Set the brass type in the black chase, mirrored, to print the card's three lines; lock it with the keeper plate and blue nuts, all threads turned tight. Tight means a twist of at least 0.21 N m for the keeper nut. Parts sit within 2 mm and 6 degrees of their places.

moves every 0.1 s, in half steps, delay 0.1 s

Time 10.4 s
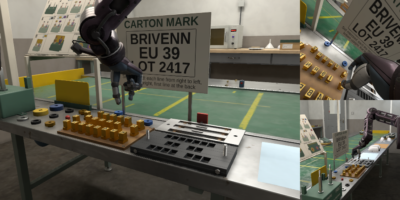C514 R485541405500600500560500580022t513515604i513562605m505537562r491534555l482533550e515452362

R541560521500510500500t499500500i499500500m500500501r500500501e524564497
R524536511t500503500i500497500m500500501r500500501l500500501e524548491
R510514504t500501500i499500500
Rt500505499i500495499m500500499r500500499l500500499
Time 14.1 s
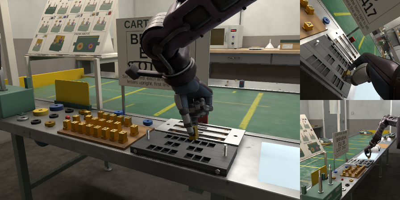C514 R523545364515597479552511585004t513528605i514552606m506537555r492534549l482534545e545466311

R517512474
hold
hold
hold
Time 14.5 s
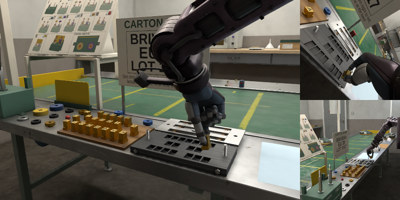C514 R525547360516596477551512585004t513528605i514552606m506537555r492534549l482534545e545468306

hold
R498516500500502498500e502516502
R496530498502504496500
R496530498e500528504
R498520500
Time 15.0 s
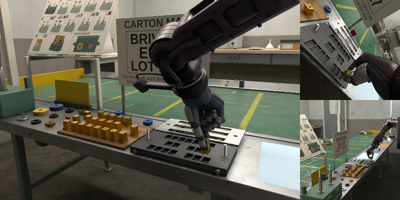C514 R525550360517596477552511585004t513528605i514552606m506537555r492534549l482534545e545471307

R498510504
R496504506502500502500
R498502500514500510500e499514456
R504504492526500519500t502510497r500501499l500501500e496524412
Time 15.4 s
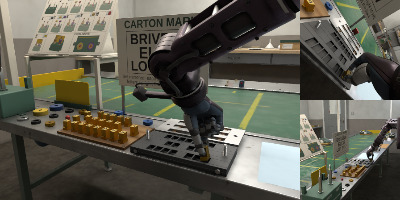C514 R525553361516596478552510585004t513528605i514552606m506537555r492534549l482534545e545474305

R508508486531500521500e491528394
R506512488531500521500e483534402
R504506492522500515500e484522436
Re493506468
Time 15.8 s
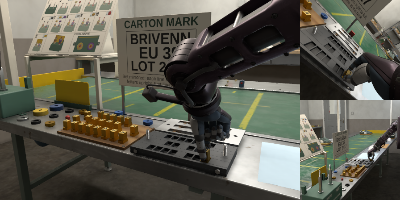C514 R526555359503600496552501586004t513528605i514552606m506537555r492535549l482535544e544479290

R498500502
hold
hold
R498498500t501505499i500495499
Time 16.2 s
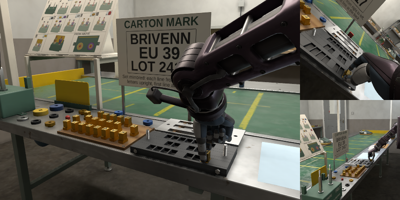C514 R526555359501600500551499586004t513528605i514552606m506537555r492535549l482535544e543480286

Rt500501500i500499500
R498496500t500498500i500502500
R498494502t500496500i500504500
R498486502t500491499i500508499m500500502r500500501l500500501
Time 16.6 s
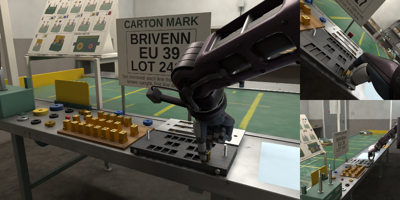C514 R526555359501600500552499586007t513526605i513554606m506537555r492535549l482535544e543480286

R498478500i500508499m500500504r500500503l500499503
R498470500i499505499
R496468502t499498500i499501500m500500505r500500503l500500502
R476476515l501499502
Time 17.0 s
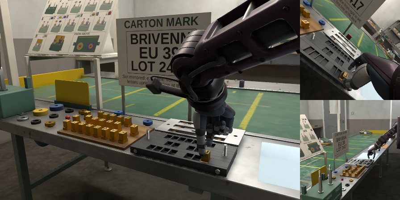C514 R525549359501600501551499586018t513518604i513561605m506537559r492535552l481534547e542478284

R451488531r500500502l501499503
R423496548
R409498556m500500501
R409500556r500499501
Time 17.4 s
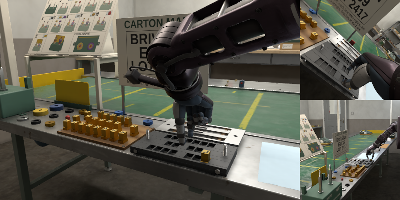C514 R512548367501600500552499586018t512518605i512560606m506537562r492535554l482533550e544482300

R415500552e493514626
R413500550500498502500e480458660
R409498554r500499501e449412697
R406498558
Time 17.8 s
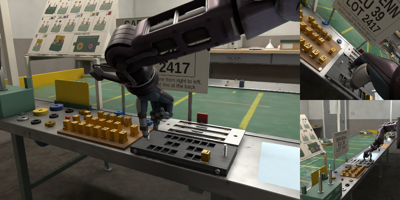C514 R494548378500600501551500586018t512518605i512560606m506536562r492534555l482533550e539477333

R402498559498500498500
R398500559e384446645
R396498561e379452621
R396498559e380468593
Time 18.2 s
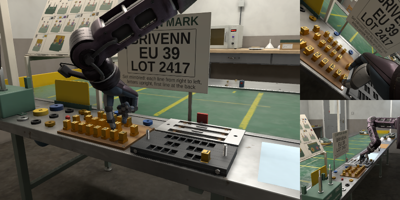C514 R474548391501600500551500586018t512518605i512560606m506536562r492534555l482533550e517465363

R396498559e382472575
R403502555e405500554
R421512546500498500500e447536531
R447516531e474552515
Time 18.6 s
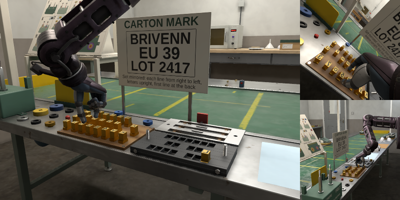C514 R455549402501600500551500586018t512518605i512560606m506536562r492534555l482533550e498466375

R476512513
hold
hold
hold
hold
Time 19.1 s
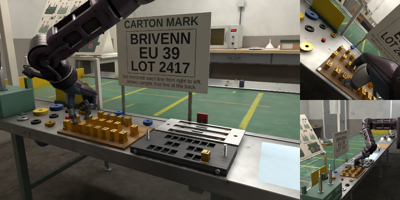C514 R452550404501600500550500586018t512518605i512560606m506536562r492534555l482533550e496470376

R500518500t500505500i500495500
R500534500t500506500i500493500
R498530498t500506500e504532498
Rt500505500i501493500e504518498
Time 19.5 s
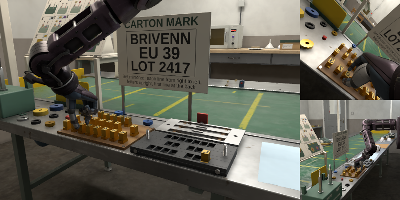C514 R452555404501600500550500587010t513523605i512555606m506536562r492534555l482533550e496474376

Rt500505500i501493500
Rt500505500i501493500
Rt500502499i500496499
Rt501507497i501493497m500500499r500500499l500500499
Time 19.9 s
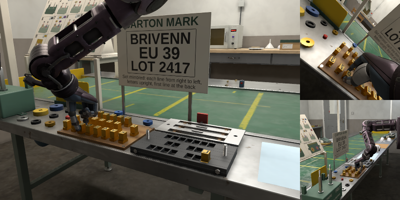C514 R452555404501600500550500587006t512525605i513551607m506536562r492534555l482533550e497474376

R500500500t501509497i501492497m500500497r500500497l500500498
Rt501510497i501492497
Rm500500497l501500498
R498496500m500500497r500500498l501500498
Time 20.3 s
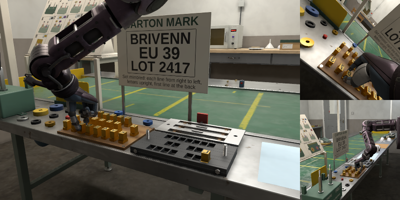C514 R452555404501600500550500587005t513526604i513550606m506537560r492534553l482533548e497474376

R498486500r500500498
R498472500e502474500
R498458498m500500498r500501498l500500498
R502452496e506454496
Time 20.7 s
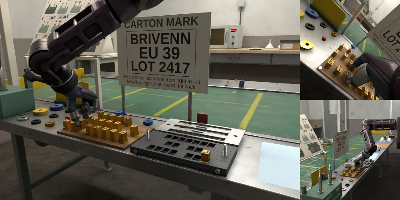C514 R452551404501600500550500587005t513526604i513550606m506537557r492533551l483533547e497472376

R520462487498500500500e516448490
R545476473496500498500e514438486
R569488458492500494500m500500499r499501499l500501499e529440479
R585496448490500494500e547458467
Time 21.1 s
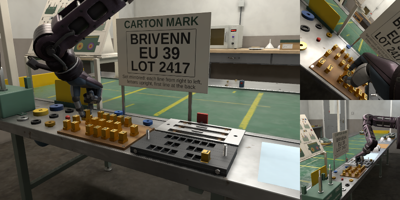C514 R460545399502600497550501587005t513526604i513550606m506537556r492535549l482533545e501459373

R591498444490500494500e565472458
R593500444490500494500e567478452
R591500444490500492500e563478450
R591500444490500492500e561478444
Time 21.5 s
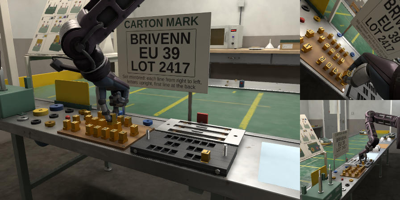C514 R480545387506599491550505586005t513526604i513550606m506537555r491535549l482534544e514454363

R592498442490500492500e562480438
R591500444490500494500
R591500444490500494500e570500412
R589500444490500492500e583522388
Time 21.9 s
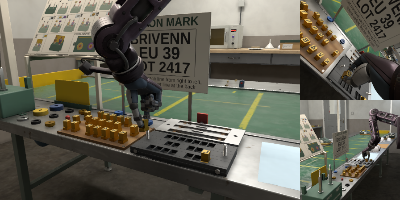C514 R497545377510598485550508586005t513526604i513550606m506537555r491535549l482534544e524451353

R591498444490500492500e581534368
R587500446490500492500e565536368
R571508456492500494500e543536391
R553516467494500496500e526530421
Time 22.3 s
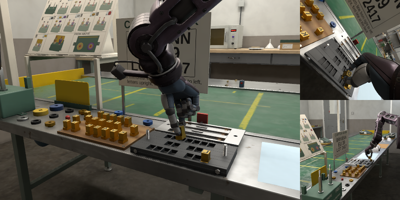C514 R517545365515596478550511586005t513526604i513550606m506537555r491535549l482534544e542458323

R528512483e511518458
R510504494498500498500e504510482
Re500502498
hold
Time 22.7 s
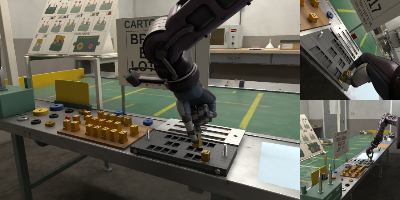C514 R521547363516596477550512585005t513526604i513550606m506537555r491535549l482534544e543460317

hold
R496516500500502498500e502526502
R496532500500502496500e504544504
R496532500e506540498
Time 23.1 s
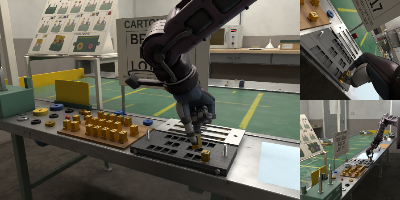C514 R521550362518596476551512585005t513526604i513550606m506537555r491535549l482534544e544464318

R498520502t500508499i501491498e504524496
R498508504e502518494
R496504506504500502500e504514486
R500504500514500510500e509526446
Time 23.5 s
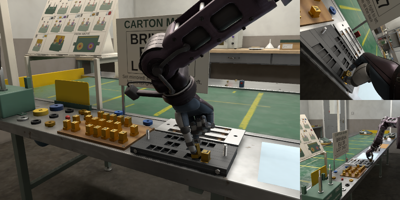C514 R521553363517596477551511585005t512526605i513550606m506537555r491535549l482534544e544469317

R504504492524500517500
R504504488524500515500e504534408
R502504492518500510500e500528432
R500504496514500508500e497520450
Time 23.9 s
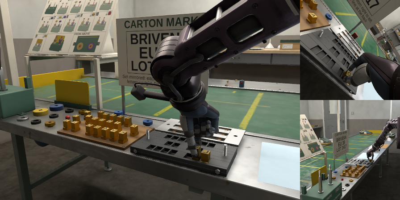C514 R522554362508599491551504586005t512526605i513550606m506537555r491535549l482534544e545475302

R496504500512500508500e497520456
R492506500512498510500e489542446
R500504496510500508500e486550432
R504500494t503509497
